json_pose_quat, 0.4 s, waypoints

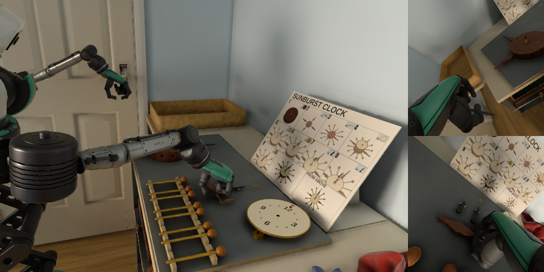R 676 -211 11, -1 -1 -100, 100 -3 -1, 0, tips 18 37 105, 19 53 107, 7 44 72, -10 40 64, -21 39 58. L 441 400 165, -1 0 -100, -100 0 1, 7, tips 18 -31 107, 18 -64 108, 6 -43 74, -10 -40 66, -21 -39 60. Base. Camera 412 -870 457, 30 89 -34, 95 -31 3
{"right": {"position": [0.676, -0.211, 0.011], "rotation": [0.000, -0.719, -0.695, 0.007], "gripper": 0.000, "thumb": [0.018, 0.037, 0.105], "index": [0.019, 0.053, 0.107], "middle": [0.007, 0.044, 0.072], "ring": [-0.010, 0.040, 0.064], "little": [-0.021, 0.039, 0.058]}, "left": {"position": [0.441, 0.400, 0.165], "rotation": [0.003, 0.707, -0.708, -0.005], "gripper": 0.007, "thumb": [0.018, -0.031, 0.107], "index": [0.018, -0.064, 0.108], "middle": [0.006, -0.043, 0.074], "ring": [-0.010, -0.040, 0.066], "little": [-0.021, -0.039, 0.060]}, "base": [0.000, 0.000, 0.000]}

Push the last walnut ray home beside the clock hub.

{"right": {"position": [0.676, -0.211, 0.022], "thumb": [0.020, 0.052, 0.097], "index": [0.022, 0.039, 0.098], "middle": [0.007, 0.044, 0.068], "ring": [-0.010, 0.040, 0.060], "little": [-0.020, 0.039, 0.055]}, "left": {"gripper": 0.008, "middle": [0.006, -0.043, 0.075], "ring": [-0.010, -0.040, 0.065], "little": [-0.022, -0.039, 0.059]}}
